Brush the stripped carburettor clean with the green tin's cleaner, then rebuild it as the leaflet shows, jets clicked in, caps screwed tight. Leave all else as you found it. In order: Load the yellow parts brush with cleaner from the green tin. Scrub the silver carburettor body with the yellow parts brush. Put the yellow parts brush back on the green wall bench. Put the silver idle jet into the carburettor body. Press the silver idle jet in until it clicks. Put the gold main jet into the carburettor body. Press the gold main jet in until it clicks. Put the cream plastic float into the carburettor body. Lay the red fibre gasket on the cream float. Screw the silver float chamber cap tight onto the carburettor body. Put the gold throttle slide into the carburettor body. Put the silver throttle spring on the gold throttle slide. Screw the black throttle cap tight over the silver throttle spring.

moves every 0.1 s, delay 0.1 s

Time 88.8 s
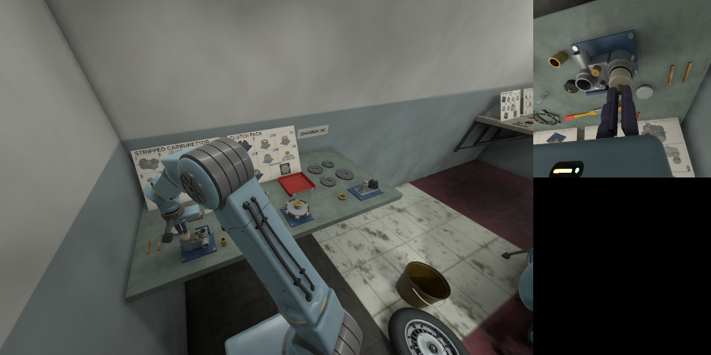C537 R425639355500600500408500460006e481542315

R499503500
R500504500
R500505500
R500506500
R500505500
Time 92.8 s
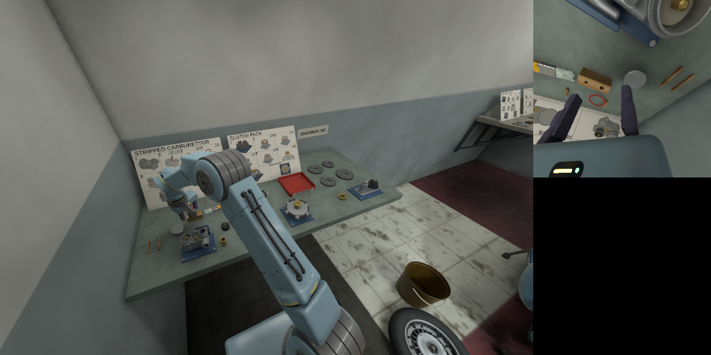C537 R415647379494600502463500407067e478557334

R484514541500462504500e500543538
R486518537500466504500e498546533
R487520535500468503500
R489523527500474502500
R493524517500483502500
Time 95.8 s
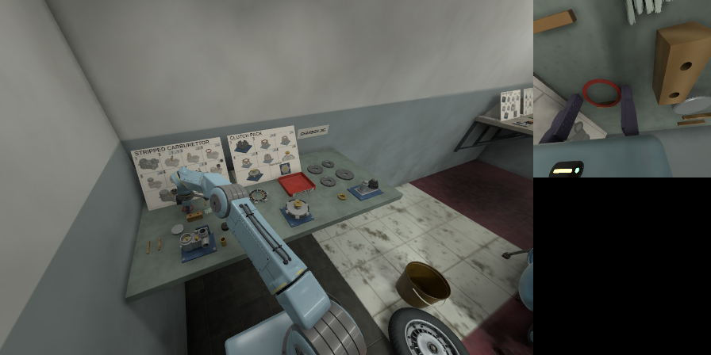C537 R405667405486599493539499408060e472598356

hold
hold
R500502500500500500490
R500503500500500500490
R500503500500500500460
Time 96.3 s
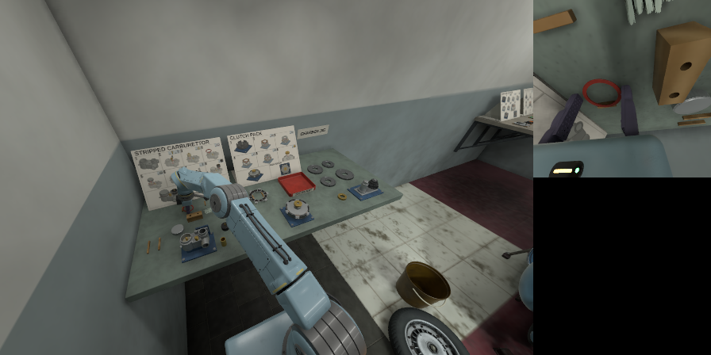C537 R405667405486599493539499408054e472598356

R500503500499500500460
R500503500499500500490
R500503500500500500490
R500503500500500499490
hold
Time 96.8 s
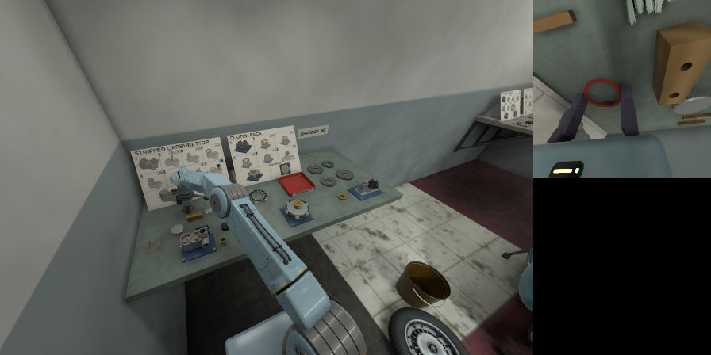C537 R405667405487599493539499408051e472598356

hold
hold
hold
R503490493500501500500
R506477486500502499500
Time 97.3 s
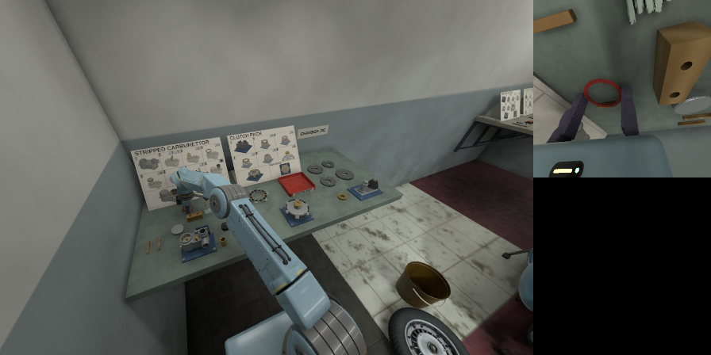C537 R406666404487599493539499408051e473595356

R510469476501504498500
R512473467501505498500
R515473460501506497500
R518472453501507496500
R520473446501508496500
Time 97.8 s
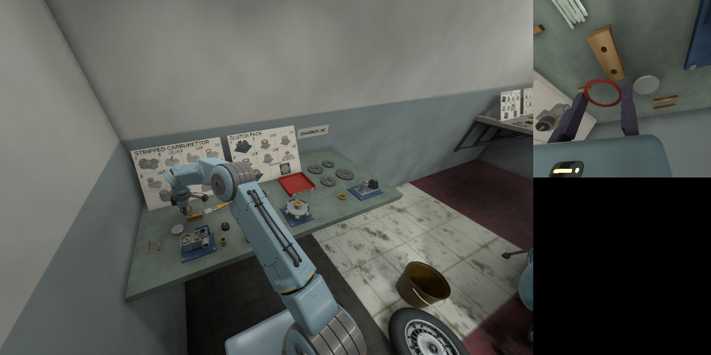C537 R412652388490599496530499405051e479573349

R522476443501509496500
R522482442501510495500
R522488442500509495500
R520497448500508496500
R514509463500506497500
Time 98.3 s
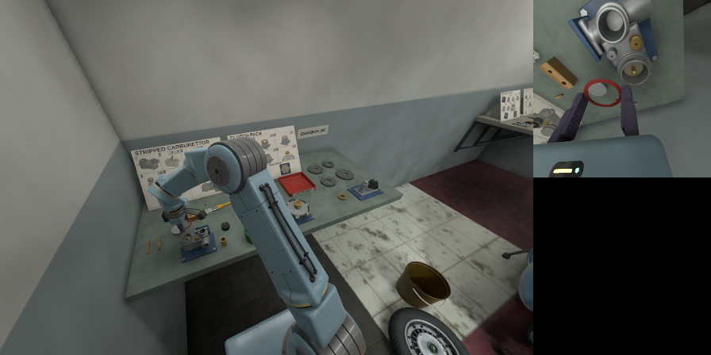C537 R425642355498600500512500401051e487545327

R507514479500503498500
R502510492
hold
hold
R500500500
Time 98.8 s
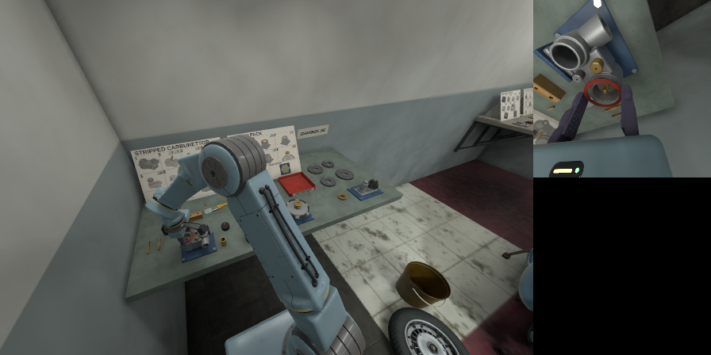C537 R427646349500600500509500400051e487544324

R500500500500500502500
R499501500500500509500
R499501500500500512500
R500502500
hold
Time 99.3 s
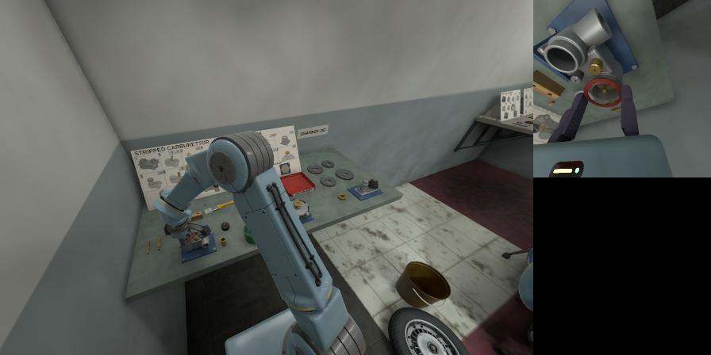C537 R427646349488599500509501400051e490542325

R499503499
R498502500
R498501500500500499500
R498500500500500497500
R499501500501500495500
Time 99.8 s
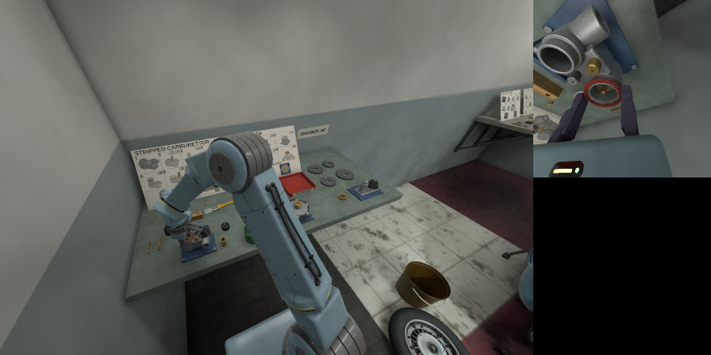C537 R426647349490600500509501400051e489543326

R499502500501500493500
R499502500501500492500
R500503500500500494500
R500504500500500497500
R500504500
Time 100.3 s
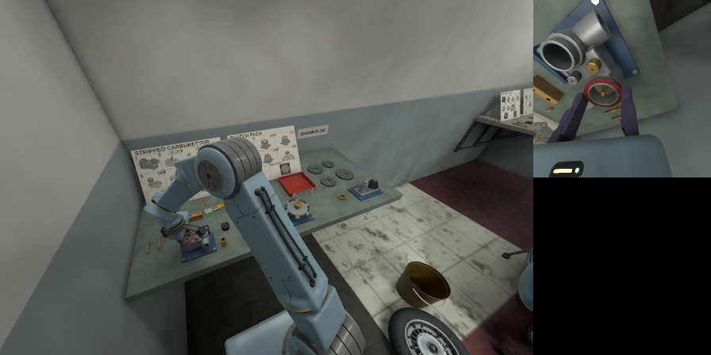C537 R426649349501600501509501400051e484545324

R500503500
R500503500
R500503500
R500503500
hold
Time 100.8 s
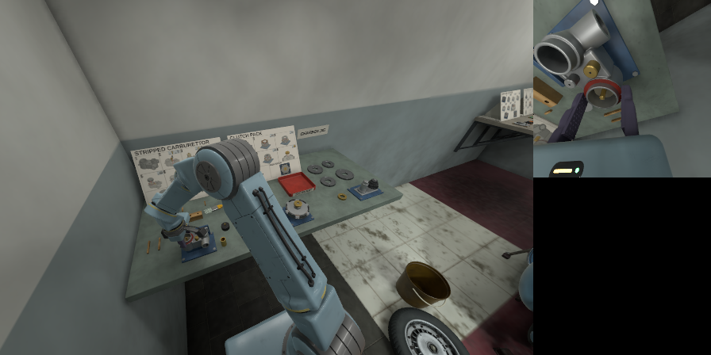C537 R426650349502600501509501400051e483546325

hold
R500500500500500500500
hold
hold
hold
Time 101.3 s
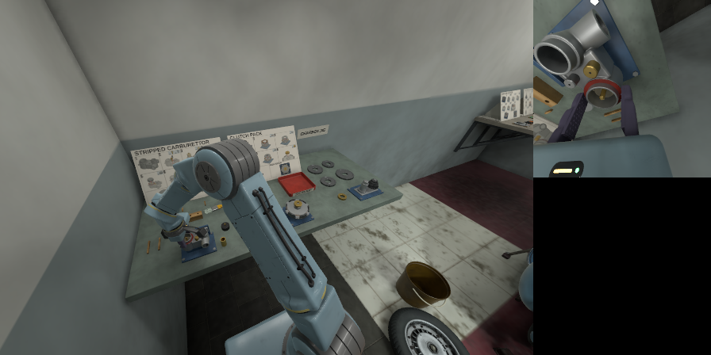C537 R426650349502600502509501400051e483546324

R500500500500500500510
R500501500500500500507
R500502500499500500500
hold
hold
